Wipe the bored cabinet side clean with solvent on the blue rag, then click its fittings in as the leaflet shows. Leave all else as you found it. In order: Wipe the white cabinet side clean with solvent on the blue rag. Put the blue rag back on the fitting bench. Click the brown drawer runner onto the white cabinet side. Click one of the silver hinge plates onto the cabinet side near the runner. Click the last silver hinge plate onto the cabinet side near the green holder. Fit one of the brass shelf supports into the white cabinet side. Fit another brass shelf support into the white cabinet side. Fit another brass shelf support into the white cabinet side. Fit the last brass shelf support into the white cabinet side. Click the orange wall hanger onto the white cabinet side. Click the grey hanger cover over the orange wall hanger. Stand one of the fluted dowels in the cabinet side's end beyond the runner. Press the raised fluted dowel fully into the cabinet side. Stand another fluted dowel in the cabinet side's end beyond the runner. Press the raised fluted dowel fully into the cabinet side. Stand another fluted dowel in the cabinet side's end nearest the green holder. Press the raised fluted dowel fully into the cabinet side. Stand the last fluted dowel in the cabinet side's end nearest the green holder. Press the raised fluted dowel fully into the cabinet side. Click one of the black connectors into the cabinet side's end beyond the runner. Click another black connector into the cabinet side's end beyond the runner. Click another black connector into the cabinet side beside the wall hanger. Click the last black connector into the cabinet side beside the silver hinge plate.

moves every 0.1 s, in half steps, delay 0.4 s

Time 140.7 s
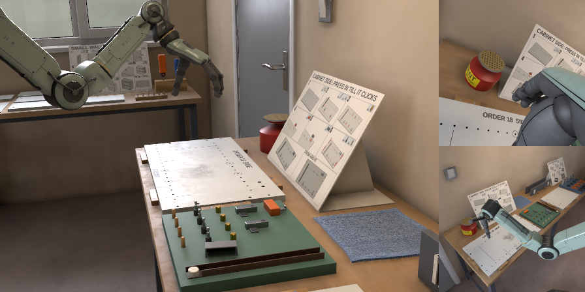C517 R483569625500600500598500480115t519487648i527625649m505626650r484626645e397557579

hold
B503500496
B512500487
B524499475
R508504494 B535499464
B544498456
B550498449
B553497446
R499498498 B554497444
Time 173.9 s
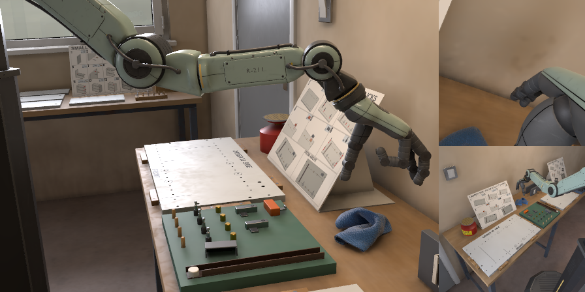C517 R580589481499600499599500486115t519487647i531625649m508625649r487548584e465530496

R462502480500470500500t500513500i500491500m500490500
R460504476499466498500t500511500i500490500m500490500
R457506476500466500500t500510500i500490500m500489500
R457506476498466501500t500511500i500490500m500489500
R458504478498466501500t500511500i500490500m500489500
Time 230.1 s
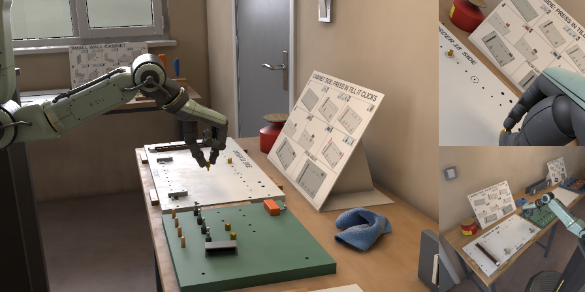C517 R492595536506600502591494540000t519542648i522567650m508554576r486552568e381562506

R459500569501518502500
R455500562501520502500t504510497i501491497
R453500556501522502500
R451502552501526502500
R447506550501528502500
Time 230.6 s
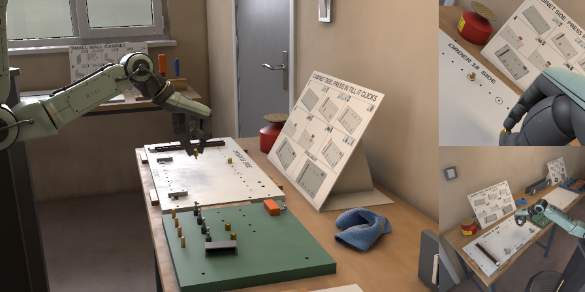C517 R483595559507600502595493529000t519542648i522567650m508554576r486552568e380562501

R445514547500528500500
R445536544500528500500
R455552537501524502500
R475556520499514503500
R492548506t500509497
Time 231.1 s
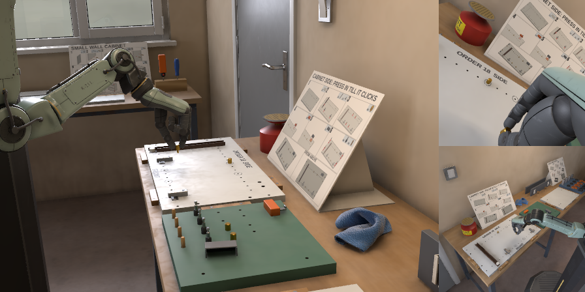C517 R469595574507600500600493506000t521542648i522568650m508554576r486552568e386562501

R500526500
hold
hold
hold
R498504501
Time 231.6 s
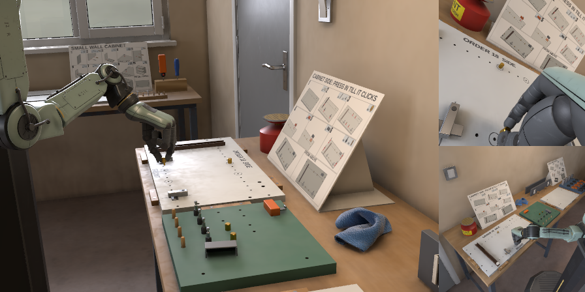C517 R459608582507600499599493488000t522542648i522568650m508554576r486552568e389563504

R498508501
R500508500
R500506500
R500506500
R500506500
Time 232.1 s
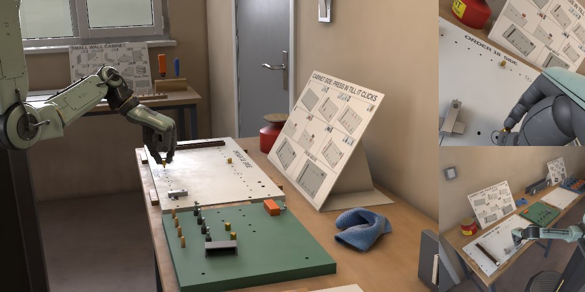C517 R459609582507600499599493488000t522542648i522568650m508554576r486552568e389563504

R500504500
R500502500t499509497i501490497
hold
hold
R500504500t499507498i501492497
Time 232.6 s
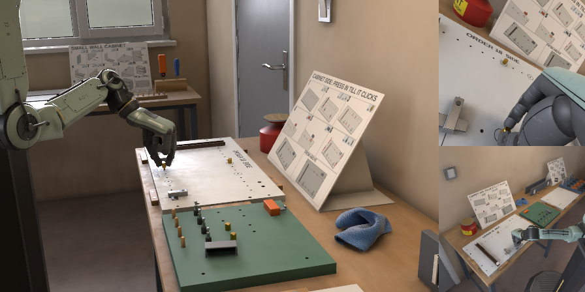C517 R459611582507600499599493489000t522542648i522568650m508554576r486552568e389563504

R500508500t500502499i500497499
R500506500t501500500i500501500
R500504500t501499500
Ri500501500
Rt500499500i500501500
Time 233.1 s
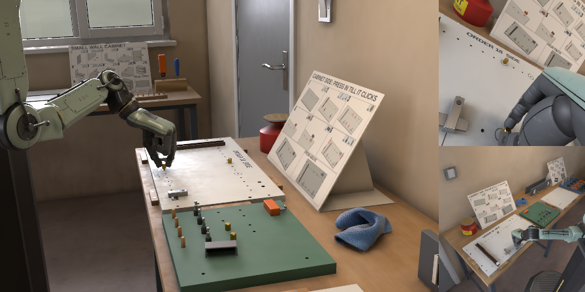C517 R459612582507600499599493489000t521542648i522568650m508554576r486552568e389563504

R500498500t500497500i500503500
R500494500t499494500i499508499m500499503r500498503
R500474500m500498505r500497507
R502454496500502500500t499497500i499505500m500499509r500497508
R514444474500506500500t499500500m500501506r500499507
